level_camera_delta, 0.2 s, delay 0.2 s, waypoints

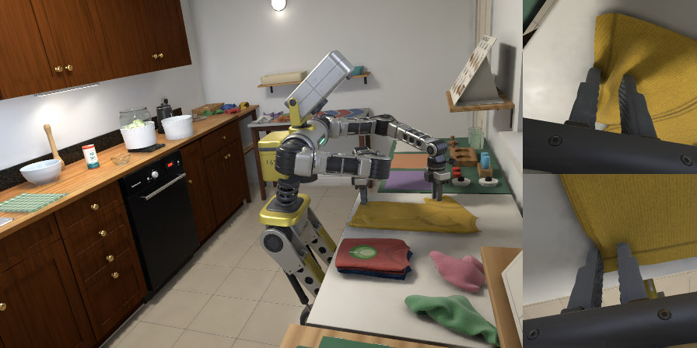R 346 687 1555, 0 100 0, -41 0 -91, 15. L 630 687 1500, 1 100 0, 16 0 -99, 20. Base. Camera 1501, -4 31 95, 99 14 0

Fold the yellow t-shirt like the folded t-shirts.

R498503495501500501493 L500504495500501501490 B500500500
